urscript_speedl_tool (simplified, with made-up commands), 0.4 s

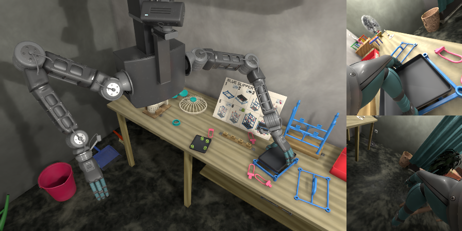R -337 829 564, 0 100 0, 54 0 -84, 96, tips 15 -12 123, 21 106 124, 4 106 125, -13 107 122. L 568 1017 860, 0 100 1, -60 -1 80, 96, tips 15 23 117, 21 -115 119, 4 -115 121, -12 -115 117. Base. Camera 1078, -2 63 78, 100 3 0

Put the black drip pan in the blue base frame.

right: speedl(in_tool([0.000, 0.000, 0.000, 0.00, 0.00, 0.00]), a=5)
right: rq_move(0)
right: set_thumb([0.000, 0.000, 0.000])
right: set_index([0.000, 0.000, 0.000])
right: set_middle([0.000, 0.000, 0.000])
right: set_ring([0.000, 0.000, 0.000])
left: speedl(in_tool([0.009, -0.009, 0.052, -0.01, 0.10, 0.00]), a=5)
left: rq_move(0)
left: set_thumb([-0.002, 0.005, 0.000])
left: set_index([0.000, 0.000, 0.000])
left: set_middle([0.000, 0.000, 0.000])
left: set_ring([0.000, 0.000, 0.000])
set_base([0.000, 0.000, 0.000])
